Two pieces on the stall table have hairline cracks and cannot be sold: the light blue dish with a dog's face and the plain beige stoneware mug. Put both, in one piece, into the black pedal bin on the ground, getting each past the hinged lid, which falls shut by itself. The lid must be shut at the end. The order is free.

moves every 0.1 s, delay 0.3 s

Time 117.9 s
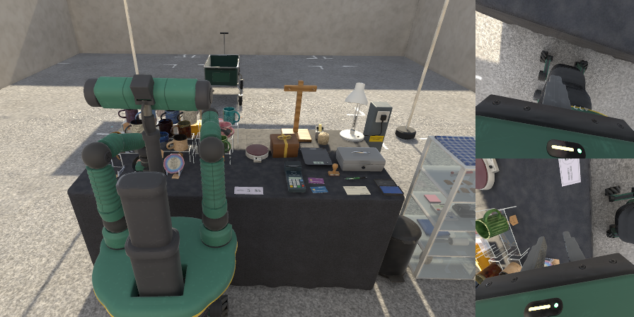C531 R469700585499594534503534406035e480636484 L398728547500600500600500503000e383636474

B507538495
B507535495
B506532496
B506529497
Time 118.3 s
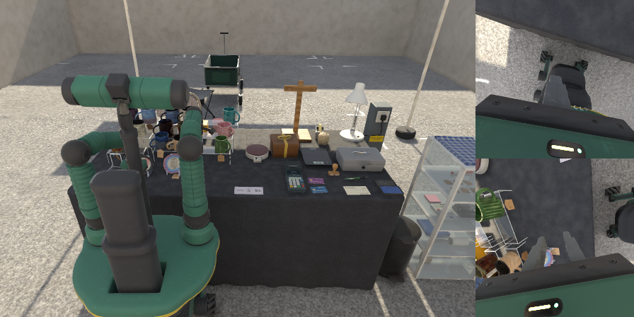C531 R452700588500594534501534406035e461636486 L380728550500600500600500501000e363636478

B505526497
B504523497
B504520497
B503517498
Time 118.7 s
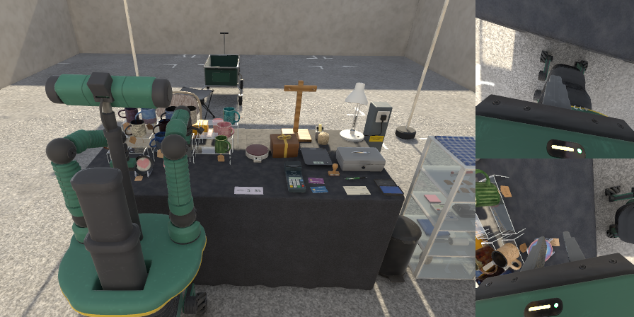C531 R439700590500594534500534406035e447636488 L367728553500600500600500500000e349636481

B502513498
B502510499
B502507499
hold
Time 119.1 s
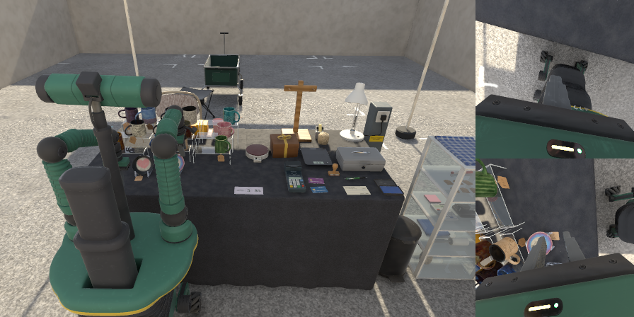C531 R432700591500594534499534406035e437636489 L359728555500600500600500500000e340636483

hold
hold
hold
hold
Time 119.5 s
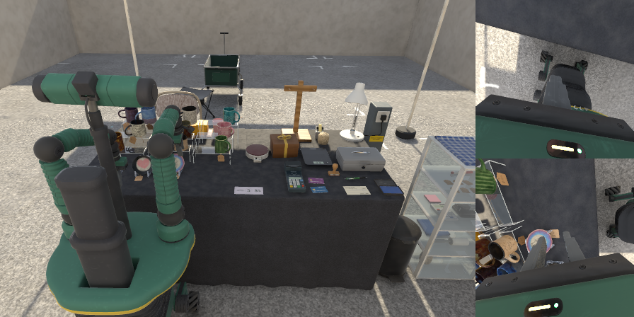C531 R430700591500594534499534406035e434636490 L357728556500600500600500499000e336636484

hold
hold
hold
R495502519501500500500
R490505539503500500500
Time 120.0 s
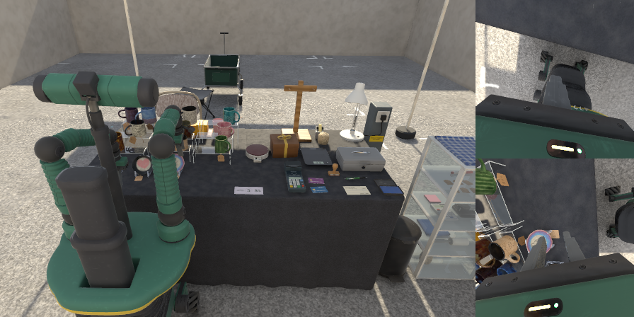C531 R430700591500594534499534406035e434636490 L357728555500600500600500499000e337636484

R487507548503501500500
R487506548504501500500
R487505547504500500500
R487505547504500500500
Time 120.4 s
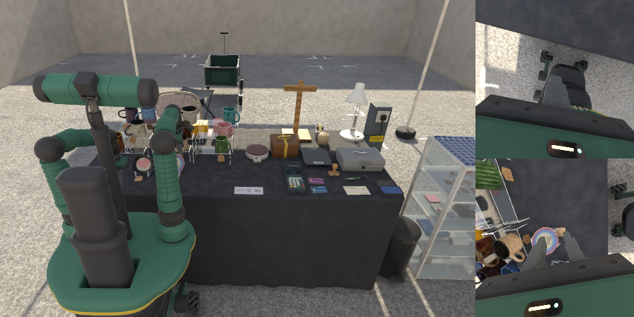C531 R428702602500593536499536407035e434636497 L357728555500600500600500499000e336636484

R487505547505500500500
R487505548505501500500
R487505547505501500500
R487506547504500500500
